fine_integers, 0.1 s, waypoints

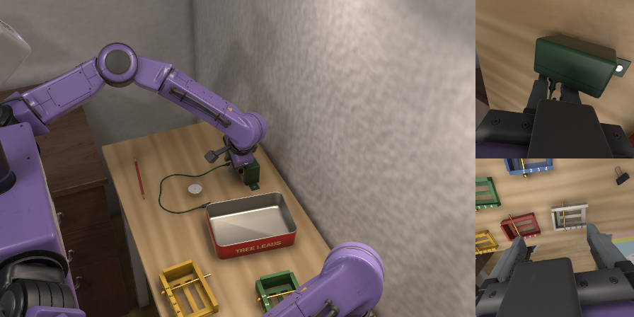R 476 -489 270, 0 0 -100, 0 -100 0, 94. L 601 206 43, 1 44 -90, -1 -90 -44, 23. Camera 162 -819 1069, 30 68 -67, 92 -39 2
47610,-48929,26983,-31411,2,7,9400,60109,20571,4315,-26853,204,-57,2285

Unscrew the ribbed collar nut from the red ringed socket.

47590,-48885,27028,-31417,1,4,9400,60103,20612,4321,-26852,210,-70,0
